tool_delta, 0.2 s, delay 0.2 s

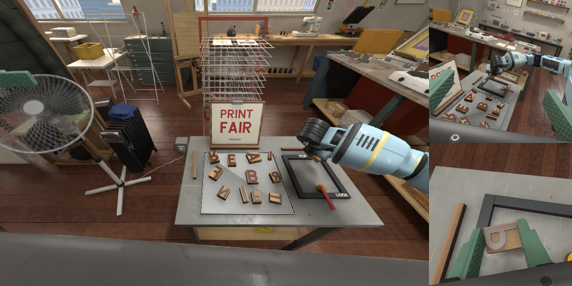R 434 452 388, 61 76 23, 37 -2 -93, 41. L -277 87 168, 95 7 30, 30 1 -95, 110. Base. Camera 543, 0 71 71, 100 0 0

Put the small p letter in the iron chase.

R522505526479500524491 L500500500 B500500500
